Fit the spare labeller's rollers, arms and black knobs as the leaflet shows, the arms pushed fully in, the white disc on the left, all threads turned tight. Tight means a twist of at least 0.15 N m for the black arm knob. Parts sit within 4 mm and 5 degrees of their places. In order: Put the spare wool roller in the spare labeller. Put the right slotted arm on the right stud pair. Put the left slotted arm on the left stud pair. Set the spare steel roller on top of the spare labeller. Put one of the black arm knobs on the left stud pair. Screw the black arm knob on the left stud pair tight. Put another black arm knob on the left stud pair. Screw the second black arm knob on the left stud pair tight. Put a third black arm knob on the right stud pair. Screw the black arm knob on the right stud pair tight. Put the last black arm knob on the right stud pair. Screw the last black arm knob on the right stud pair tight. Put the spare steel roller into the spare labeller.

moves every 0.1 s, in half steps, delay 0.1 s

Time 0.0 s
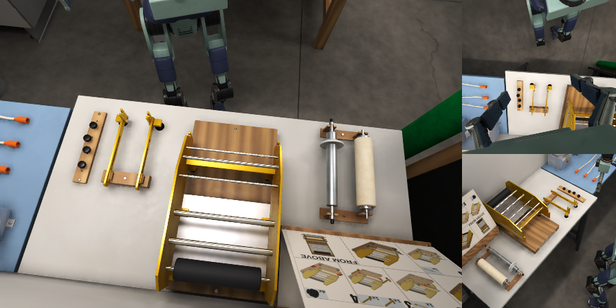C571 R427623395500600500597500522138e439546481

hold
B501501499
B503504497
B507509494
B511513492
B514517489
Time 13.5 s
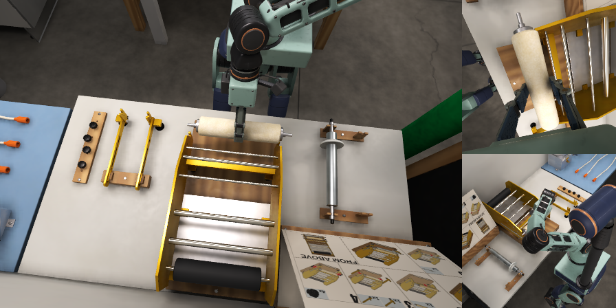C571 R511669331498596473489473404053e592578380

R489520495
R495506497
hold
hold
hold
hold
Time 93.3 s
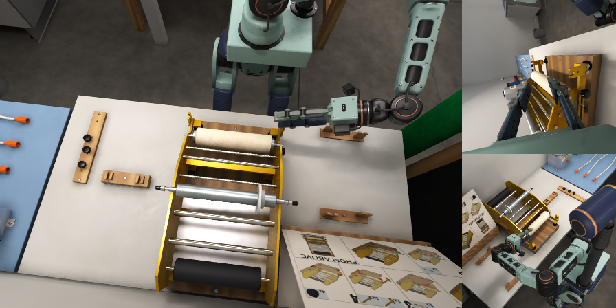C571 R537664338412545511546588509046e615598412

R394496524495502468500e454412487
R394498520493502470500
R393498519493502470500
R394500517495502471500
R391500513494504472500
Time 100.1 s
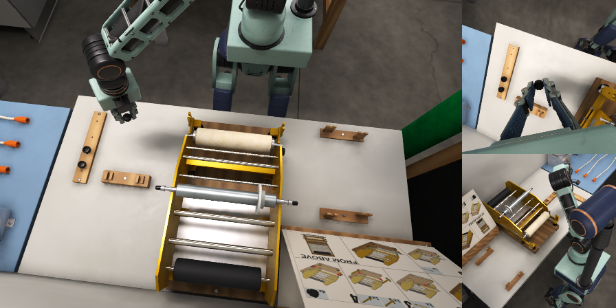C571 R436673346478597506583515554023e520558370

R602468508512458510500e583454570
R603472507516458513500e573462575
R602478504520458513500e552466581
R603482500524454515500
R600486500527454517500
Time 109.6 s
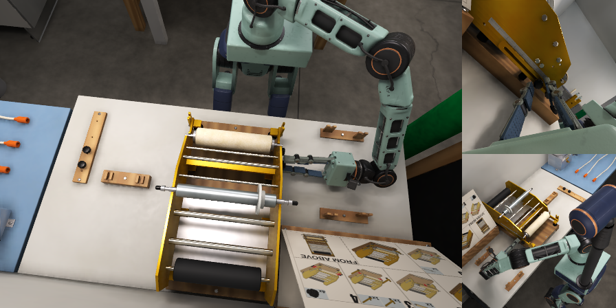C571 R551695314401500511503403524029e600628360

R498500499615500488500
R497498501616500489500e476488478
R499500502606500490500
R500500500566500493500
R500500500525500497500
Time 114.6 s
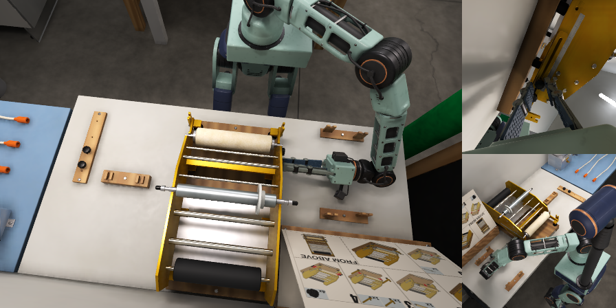C571 R551695313401500511493425434030e594625353

R500500500401500510500
R500502500385500512500e528514527
R501502503384500511500
R501502503382500510500
R501502503382500510492e528516530
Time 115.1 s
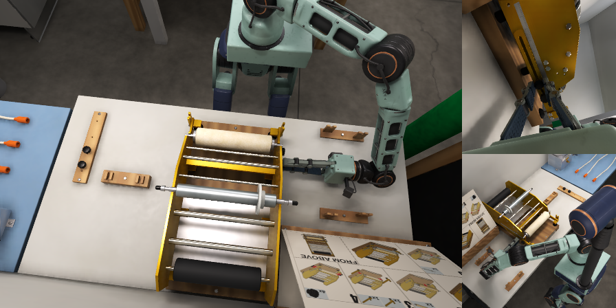C571 R551695313401500511504405531023e600628360

R501502503382500510500
R501500503384500511500e528522535
R501500503382500510500
R501500503382500510500
R501500503384500511500e524532537
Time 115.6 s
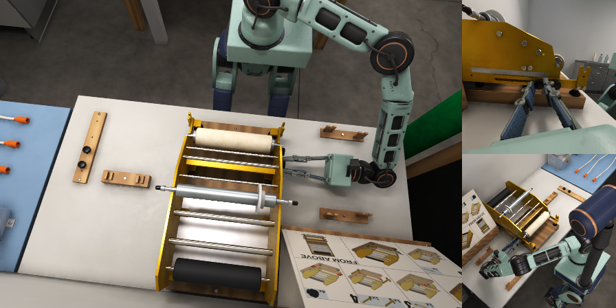C571 R551696313401501512511476596022e606633367

R501500503384500513500
R501500503385500512500
R500500504383500512500
R500500504381500511500e516540539
R501500506381500511500
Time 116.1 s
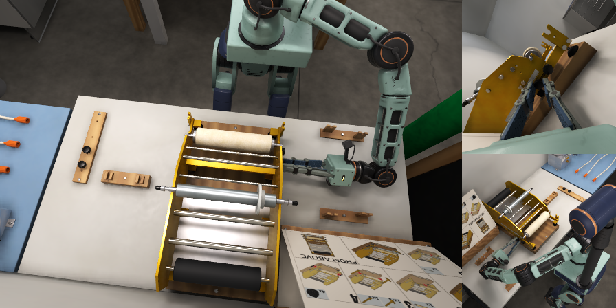C571 R550696313401500511506583555022e612644378

R501500506384500511500
R501500506392502509500e505544529
R501500506432502506500
R501500506484500502510
R501500506547500494507
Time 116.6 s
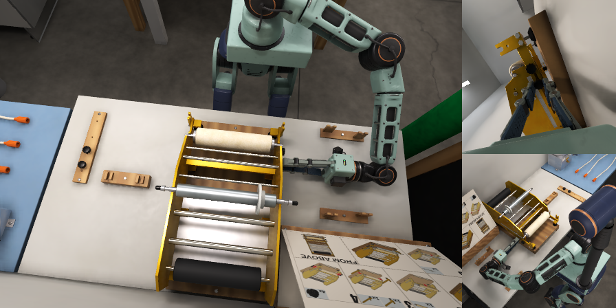C571 R550696313401500510498599485023e613653384

R500500504595502490500
R498500499615502488500
R498502499619500489500e491462466
R500500500619500489500
R500500500616500489500
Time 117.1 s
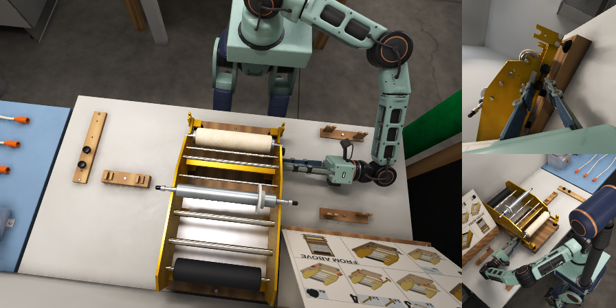C571 R550696314401500511509564577029e611641376

R500500500615500488500
R499498502618500490500e482466469
R499496502619500489500
R500502500616502489500
R500502500616502489500
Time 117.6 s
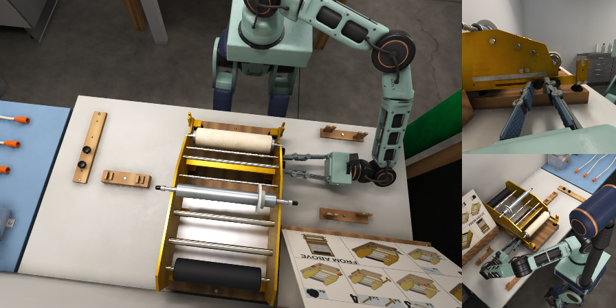C571 R551696313401500511510459590029e606632366

R499500502616500489500e480482475
R499498502619500489500
R500500500619500489500
R499500497616500489500
R500500500615500488500
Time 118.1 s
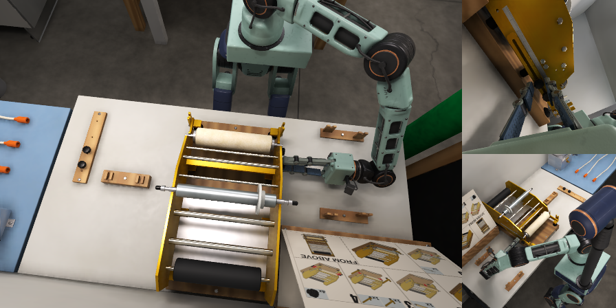C571 R550696313401500511500400502029e599627358

R500500500616500489500e474490474
R497502501608500491500
R499502502568500494500
hold
hold
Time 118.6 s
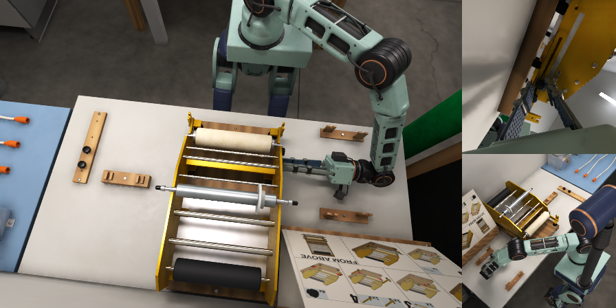C571 R550696314401500511493425434030e594625353

hold
R500500500450502504488
R500500500401502510500
R500500500385500512500e533512533
R502502501384500511500
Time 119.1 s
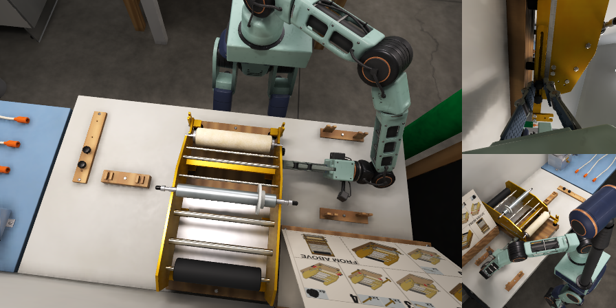C571 R550695313401500512497403476023e596626354

R502502501381500511500
R502502501381500511500
R502502501384498511490
R502500501384498511500e529520536
R502500501381500511500
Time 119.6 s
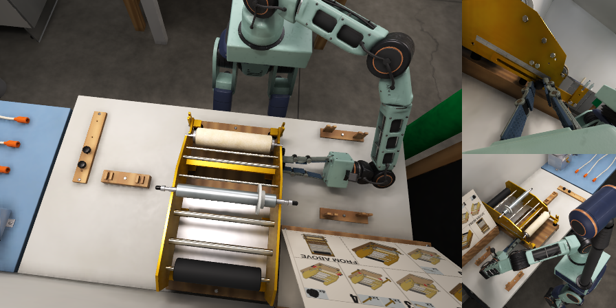C571 R550696313401500512510444582023e605632365

R502500501381500511500
R502500504384498511500e526526541
R502498504383498512500
R502498504383500512500
R502498504381502511500e517540537
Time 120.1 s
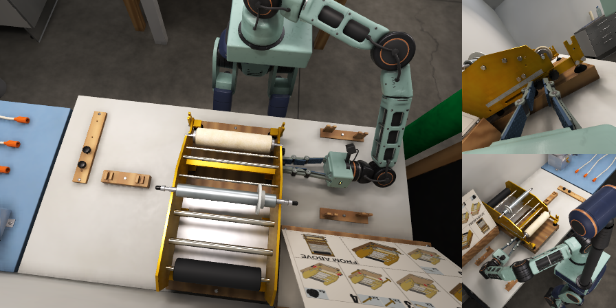C571 R550696313401501511510550586022e610639374

R502498504381502511500
R502500504384502511500
R504500505384500511500
R504500505389500509500e507546533
R504500505432502506500
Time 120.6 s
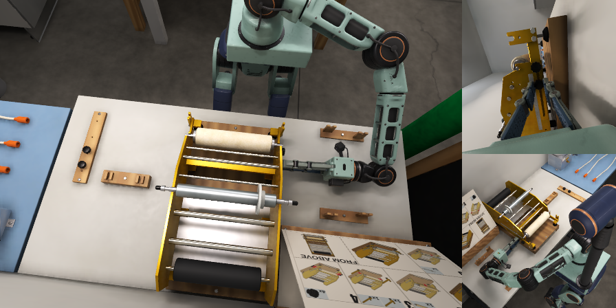C571 R550696313401500511500600493022e613651383

R504500505486502500510
R503500507545500496507
R501500506594500491500
R498500499616500489500
R498502499616502489500e489460469
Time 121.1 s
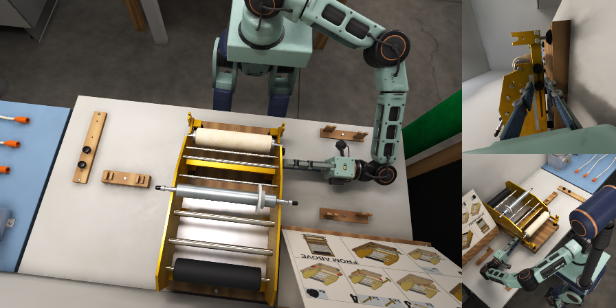C571 R550696314401500511505591541029e613645379

R500500500616502489500
R500500500617500488500
R500500500619500489500
R499498502616500489500e483470470
R499496502616500489500
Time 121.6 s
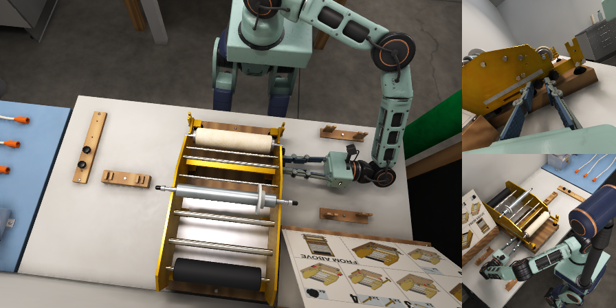C571 R550696313401500511511514598030e609637371

R500500500618500490500
R500502500616500489500
R499500502619502489500
R499500502617500488500e478482471
R498502499616500489500
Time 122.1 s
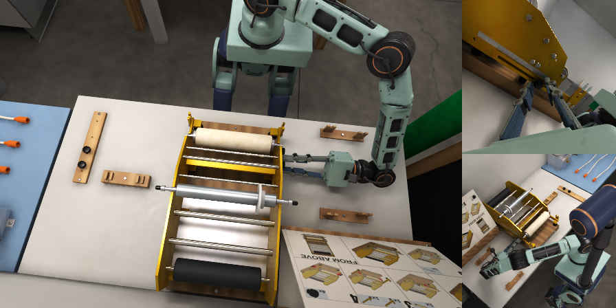C571 R550696314401500512506417555029e603629362

R500500500616500489500
R500500500616500489500
R500500500616500489500
R500500500606500490500
R498500499566500493500
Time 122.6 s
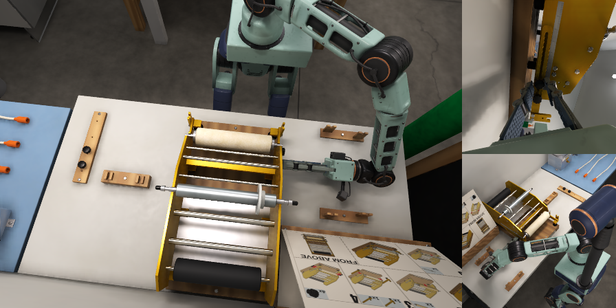C571 R550695314401500511494419442029e594625353

hold
hold
hold
R500500500451502506488e515506517
R500500500401502510500
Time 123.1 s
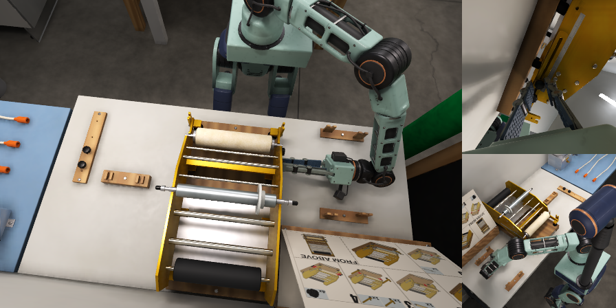C571 R550695313401500511494416446027e594626353

R502500501384500511500
R502502504384500511500
R502502504383500512500
R502502504381500511500e532520535
R502502504382500510490
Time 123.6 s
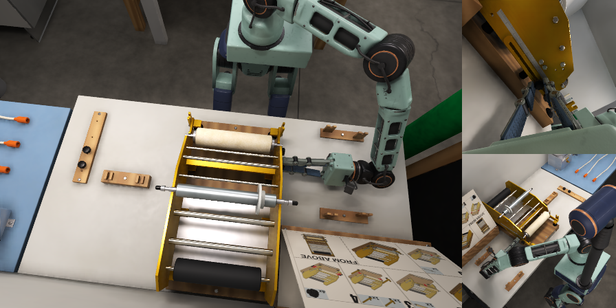C571 R550695313401500512506414551023e602629361

R502502504384500511500
R502502504382500510500
R502502504382498510500
R502502504384500511500
R502500504381500511500e526540541
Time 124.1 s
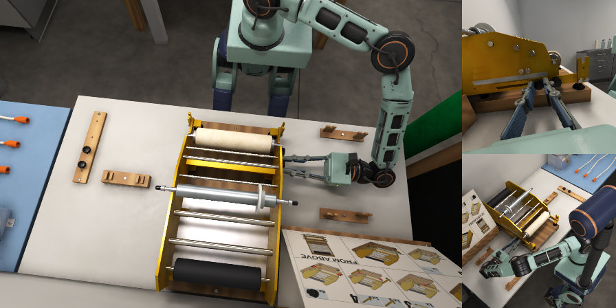C571 R550695313401501511511498599023e607633368

R502500504383500512500
R502500504381500511500
R502500504384500511500
R502500504383500512500e512546536
R505500503384500511500
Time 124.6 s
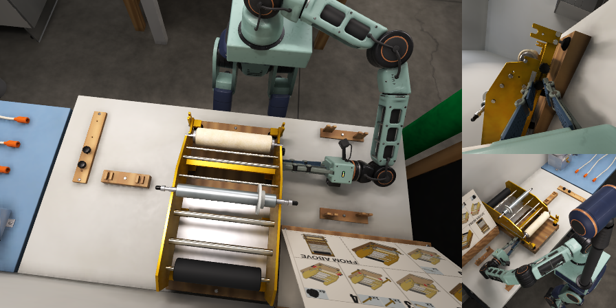C571 R550695313401501511506589546023e612643377

R505500503389500509500
R505500503429500507500
R505500503484500502510
R503500502547502494506e499484494
R503500502595502490500
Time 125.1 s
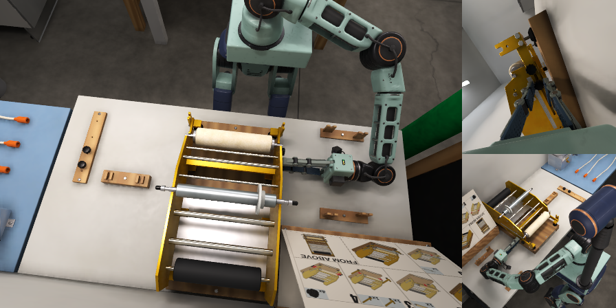C571 R550695314401500511500600500029e613650382

R499502502612500489500
R498500499617500488500
R500500500619500489500
R500500500616500489500e486466467
R500500500618500490500
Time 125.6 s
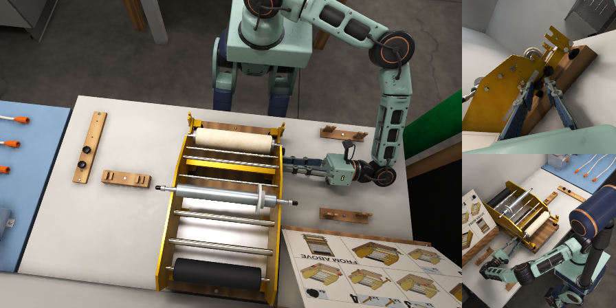C571 R550696314401501511510555583029e611640375

R499498502616500489500
R499498502615500488500e483470468
R500500500616500489500
R500502500619500489500
R499500502619502489500
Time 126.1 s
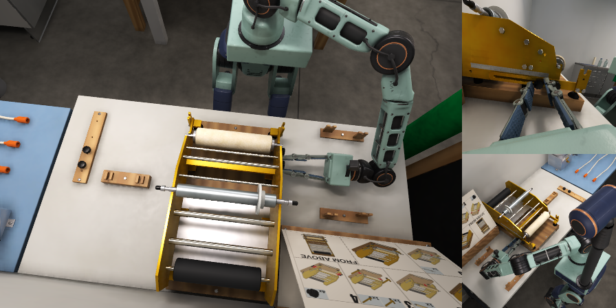C571 R550696314401500511509449586029e606632366

R497500501616500489500e476484470
R498500499616500489500
R500500500616500489500
R500500500615500488500
R500500500616500489500
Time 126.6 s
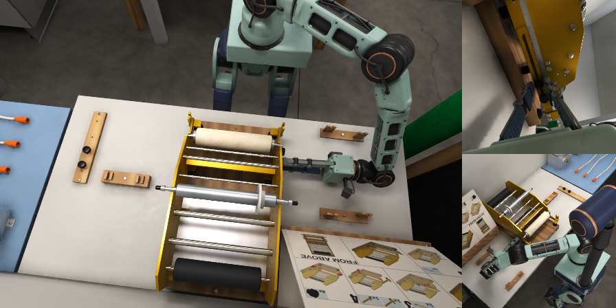C571 R550695314401500511497402480029e597626356

R500502500608500491500e477494480
R500502500565500495500
R500500500523500498500
hold
hold
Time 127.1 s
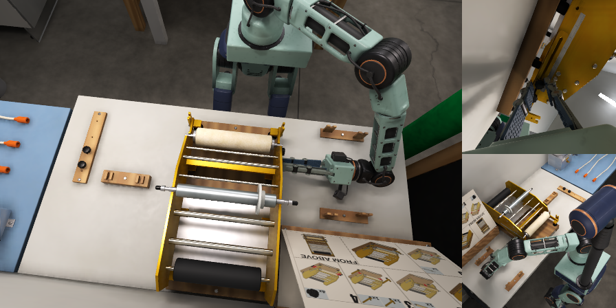C571 R550696314401500511493425434029e593625353

R499500502450502504488
R500500500401502510500
R500500500385500512500
R501502503384500511500e532510532
R502502501382500510500
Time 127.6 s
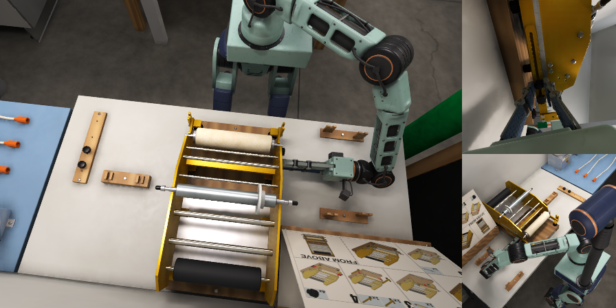C571 R550695313401500512501400508023e599627358

R502502501381500511500
R502502501381500511490
R502500501384498511500e530518538
R502500501383498512500
R503500502383500512500
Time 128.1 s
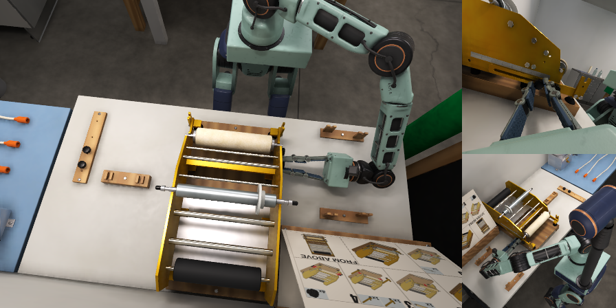C571 R550696313401500512511465593023e606633366

R502500504384500511500
R502500504381498511500e524530540
R502500504383500512500
R502500504383500512500e518542538
R502500504383500512500
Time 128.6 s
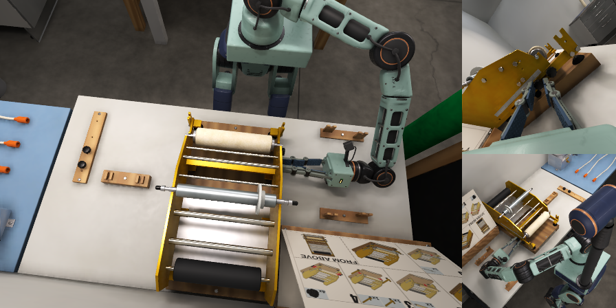C571 R550696313401500511508569572023e611641375

R502500504384500511500
R504500505382500510500e511546538
R504500505389500509500
R504500505432500506500
R504500505486502500510
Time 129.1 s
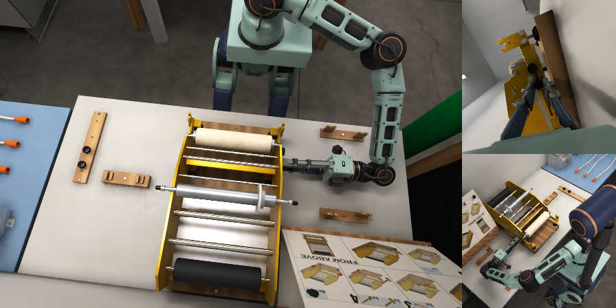C571 R549696313401500511498599488023e613651383

R504500505547502494506
R504500505595500490500
R500500500615500488500e494452472
R498502499617500488500
R498502499619500489500e487460465
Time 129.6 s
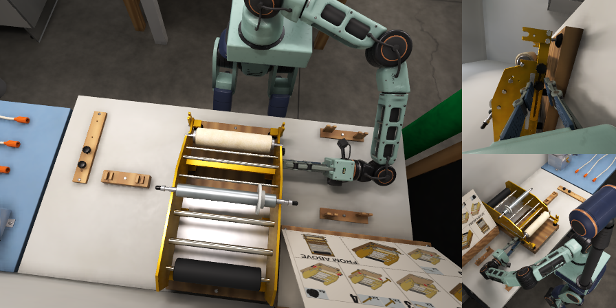C571 R550696314401501511507580560029e612642377

R500500500619500489500
R500500500616500489500
R499498502616502489500e481472466
R499498502616502489500
R500500500618500490500
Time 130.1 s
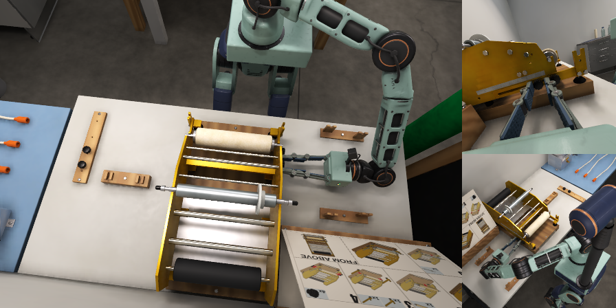C571 R550696314401500512511480597029e607633368

R500500500616500489500
R499500502617500488500e478478471
R499500502617500488500
R500500500619500489500
R498500499619500489500
